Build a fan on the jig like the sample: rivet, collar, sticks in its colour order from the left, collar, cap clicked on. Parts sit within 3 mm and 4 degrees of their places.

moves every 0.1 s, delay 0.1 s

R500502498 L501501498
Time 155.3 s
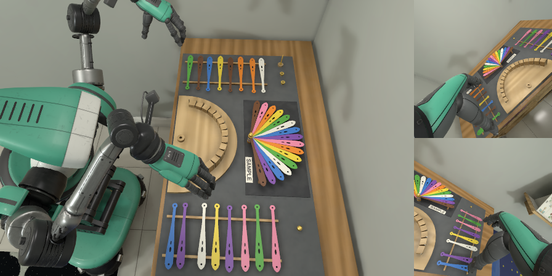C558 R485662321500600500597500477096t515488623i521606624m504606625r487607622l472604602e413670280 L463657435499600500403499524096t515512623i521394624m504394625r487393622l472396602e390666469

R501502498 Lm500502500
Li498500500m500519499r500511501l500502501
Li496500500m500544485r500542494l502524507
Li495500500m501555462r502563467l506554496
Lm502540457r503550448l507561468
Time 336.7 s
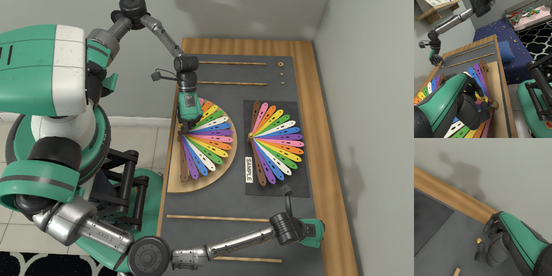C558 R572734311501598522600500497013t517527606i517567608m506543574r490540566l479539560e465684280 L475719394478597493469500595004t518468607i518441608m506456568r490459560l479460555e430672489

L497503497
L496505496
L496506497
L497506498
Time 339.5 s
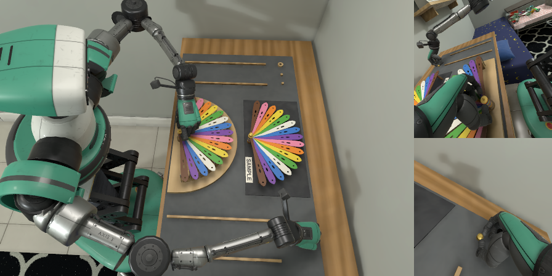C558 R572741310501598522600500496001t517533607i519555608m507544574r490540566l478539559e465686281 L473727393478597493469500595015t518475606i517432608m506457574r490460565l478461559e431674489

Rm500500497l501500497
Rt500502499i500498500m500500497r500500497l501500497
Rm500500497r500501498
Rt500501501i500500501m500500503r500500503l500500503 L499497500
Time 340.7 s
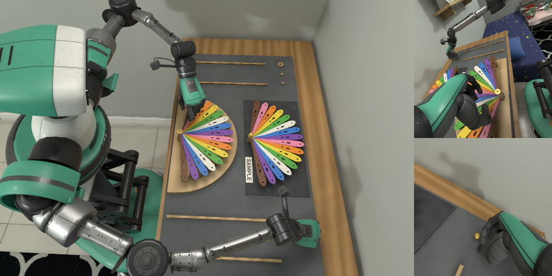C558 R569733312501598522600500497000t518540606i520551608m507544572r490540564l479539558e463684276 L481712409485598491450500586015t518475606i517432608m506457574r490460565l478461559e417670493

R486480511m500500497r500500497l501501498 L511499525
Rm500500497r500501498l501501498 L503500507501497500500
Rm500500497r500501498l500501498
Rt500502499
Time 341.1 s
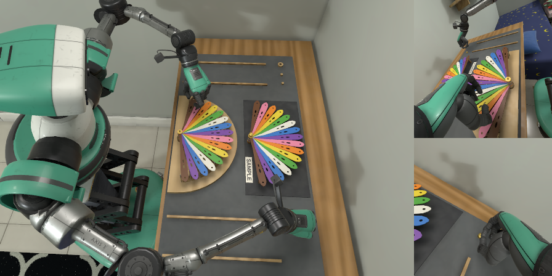C558 R566728315501598522600500498000t518540606i519551608m507544568r490541561l479540555e462682273 L484712416487599491442500582015t518475606i517432608m506457574r490460565l478461559e413670494

hold
hold
R501500500500499500500t500500499i500501499m500500501r500500501l500500501 L501500503500499500500
R504501499500497500500t500494500i499508500m500500502r500500502l500500502 L503500506500498500500
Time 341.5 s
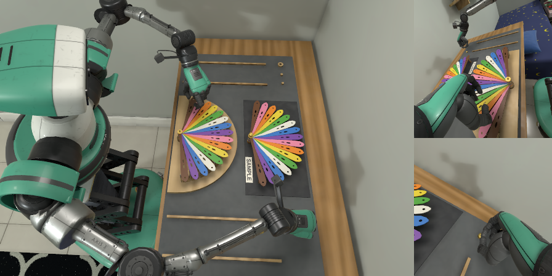C558 R566728315500598522600500499000t517539606i519551608m507544568r490541560l478540555e462682274 L484712416487599491442500581015t518475606i517432608m506457574r490460565l478461559e413670494

R509506498500493500500t500490499i498515500r500500504 L508500518501493499500
R514512497500489500500t500488501i498514500m499500502r500500505l500500502 L514499531502488497500
R514515498500489500500i499509500m499500502r500499503 L520499544503484497500
R509511499500493500500m500500505r500500502l500500502 L524499552503481497500
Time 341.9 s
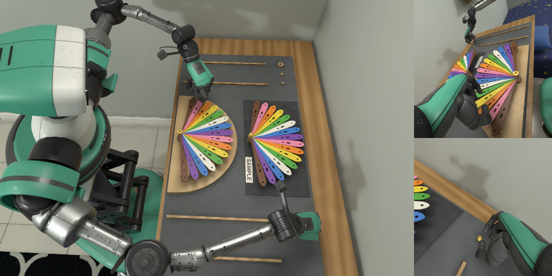C558 R571732314497597522599500511012t517528607i517567607m506544570r490540565l478540557e465684281 L489712427491599492431500572015t518475606i517432608m506457574r490460565l478461559e407670494

R504506499500497500500t500499500m500500504l501499502 L525500556504479496500
L525499557504478496500
Ri500499500 L525499556505479497500
L526499555505480497500
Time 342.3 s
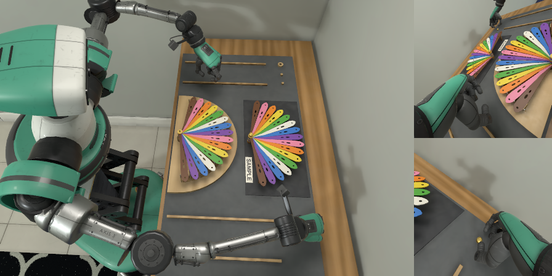C558 R571734314497597522599500514014t517527607i517568608m506544574r490540566l479539559e466684284 L500712450497600495412500548015t518475606i517432608m506457574r490460565l478461559e402669494

L522500546504483498500
L517500535503486498500
L510499521503491499500
L504499509
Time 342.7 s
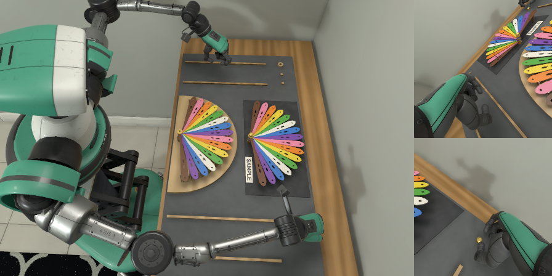C558 R572734314497598522599500514014t517527607i517567608m506544574r490540566l479539559e466685284 L507712466500600499405500530015t518475606i517432608m506457574r490460565l478461559e403669494

L501500502
hold
L500500500
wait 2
R500500500
R500502500
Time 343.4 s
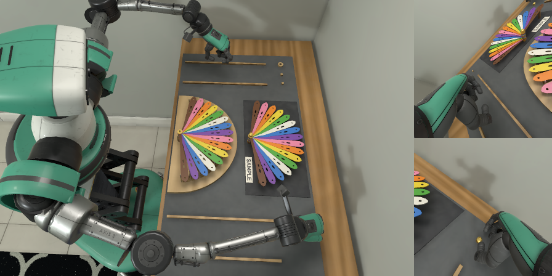C558 R572734314497598522599500514014t517527607i517567608m506544574r490540566l479539559e466685284 L508712467500600500404500529015t518475606i517432608m506457574r490460565l478461559e403669494

R501506500
R501510500
R500512500
R500512500
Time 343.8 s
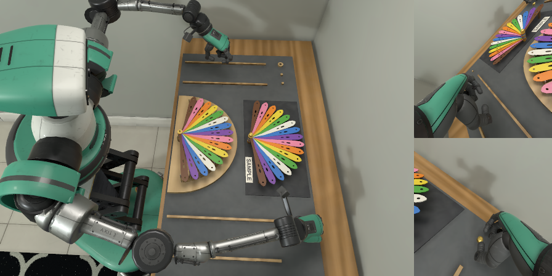C558 R572738314496597522599501514014t517527607i517567608m506544574r490540566l479539559e467686285 L508712467500600500404500529015t518475606i517432608m506457574r490460565l478461559e403669494

R500510500
R500506500
hold
hold
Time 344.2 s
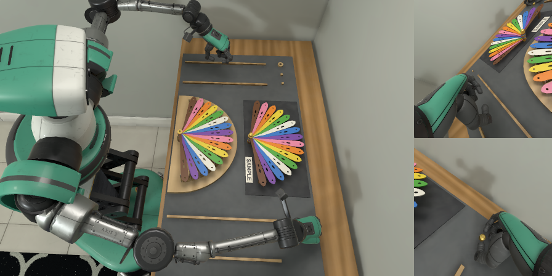C558 R572741314497598522599500514014t517527607i517567608m506544574r490540566l479539559e467687286 L508712467500600500404500529015t518475606i517432608m506457574r490460565l478461559e403669494

Rt500501500i500499500
Rt500505500i500495500
R500500501
Ri501495500
Rt500502500i501495500
Ri501495500
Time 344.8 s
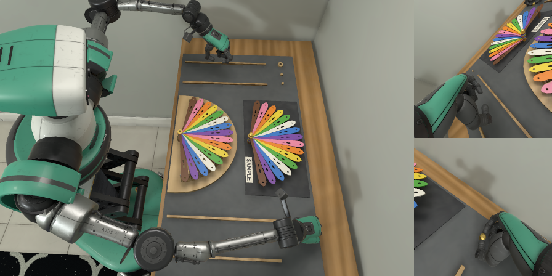C558 R572741314497598522599500514006t517531607i518562608m506544574r490540566l479539559e467687286 L508712467500600500404500529015t518475606i517432608m506457574r490460565l478461559e403669494

Rt500502500i500495500
Rt500499499i500499499
Rt500501498i500499498m500500498r500500498l500500498
Rt501502498i501497498m500500497r500500497
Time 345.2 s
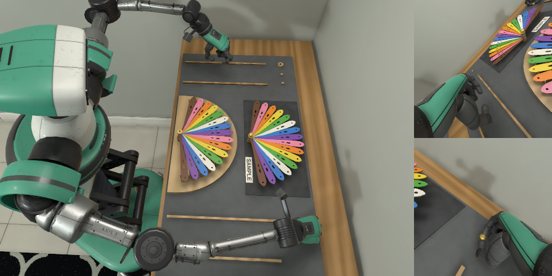C558 R572741314497598522599500514005t517531606i518559608m506544574r490540566l479539559e467687286 L508712467500600500404500529015t518475606i517432608m506457574r490460565l478461559e403669494

Rt500503499m500500497l500500497
Rt500502500m500500497r500500497
Rm500500497l500501498
Ri500497499r499501498
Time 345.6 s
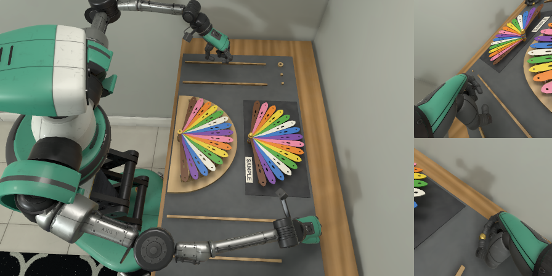C558 R572741314497598522599500514003t518533606i519559608m506544570r491540562l479540556e467687286 L508712467500600500404500529015t518475606i517432608m506457574r490460565l478461559e403669494

Rt500502499m500500498r499501498
Rl500500499
hold
hold
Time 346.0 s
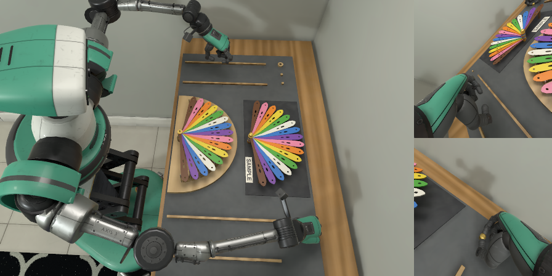C558 R572741314497598522599500514003t518533606i518559608m506544568r490541560l478541555e467687286 L508712467500600500404500529015t518475606i517432608m506457574r490460565l478461559e403669494

R499499500
R499497500
R499493500
R496487503
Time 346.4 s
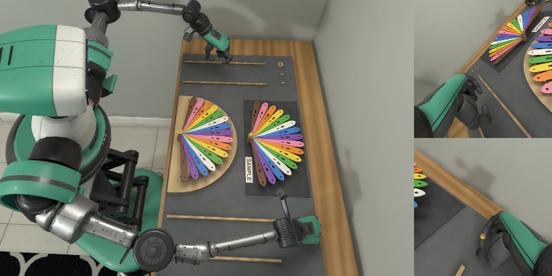C558 R572740314497598522599500514003t518533606i518559608m506544568r490541560l478540554e466687285 L508712467500600500404500529015t518475606i517432608m506457574r490460565l478461559e403669494

R491481507500499500500
R479471516500498500500
R467460526500496500500e484485465
R456458533500495500500
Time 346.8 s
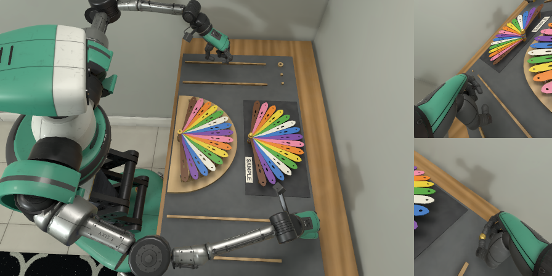C558 R566731319497598522599500515003t518533606i518559608m506544568r490541560l478540554e463684275 L508712467500600500404500529015t518475606i517432608m506457574r490460565l478461559e403669494

R451464538501495500500
R449477540501495501500
R449488540500494501500
R450497540500494501500
